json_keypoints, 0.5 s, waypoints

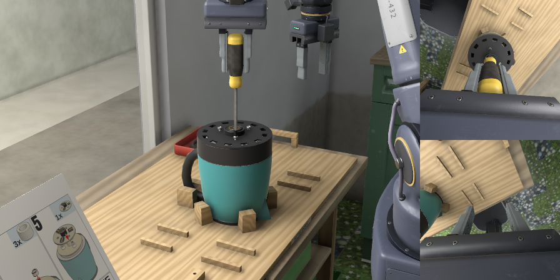R 426 -290 254, 0 1 -100, -42 -91 -1, 56. L 470 19 340, 0 1 -100, 93 36 0, 29. Base. Camera -36 1041 652, 45 -81 -38, -88 -48 -2
{"right": {"points": [426.2, -290.9, 374.5, 442.4, -255.6, 254.7, 410.2, -324.7, 254.3]}, "left": {"points": [470.4, 17.3, 459.9, 493.1, 27.5, 340.0, 447.6, 9.9, 339.8]}, "base": [0.0, 0.0, 0.000]}

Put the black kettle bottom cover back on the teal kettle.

{"right": {"points": [426.9, -291.2, 374.6, 443.0, -256.0, 254.8, 410.8, -325.1, 254.4]}, "left": {"points": [469.6, 17.5, 455.4, 477.5, 11.4, 335.4, 463.5, 25.9, 335.4]}}
